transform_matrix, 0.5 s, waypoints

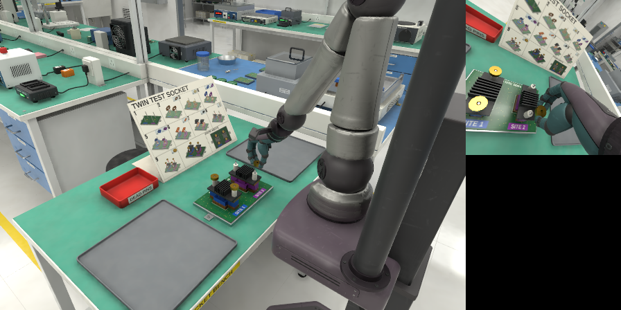R 359 -107 126, 0 -1 -100, 94 -34 1, 18, tips 15 30 124, 24 63 125, 6 63 125, -10 43 56, -22 41 51. Base. Camera -96 616 680, 52 -67 -53, -79 -62 1
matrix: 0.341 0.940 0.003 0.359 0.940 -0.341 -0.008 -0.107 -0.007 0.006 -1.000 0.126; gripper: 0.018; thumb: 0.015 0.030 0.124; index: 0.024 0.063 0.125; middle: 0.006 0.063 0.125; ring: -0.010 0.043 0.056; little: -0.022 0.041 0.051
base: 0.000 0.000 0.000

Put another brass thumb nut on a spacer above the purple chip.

matrix: 0.308 0.951 0.000 0.358 0.951 -0.308 0.004 -0.095 0.003 -0.001 -1.000 0.122; gripper: 0.002; thumb: 0.017 0.048 0.118; index: 0.022 0.053 0.122; middle: 0.006 0.056 0.121; ring: -0.011 0.042 0.057; little: -0.021 0.041 0.051
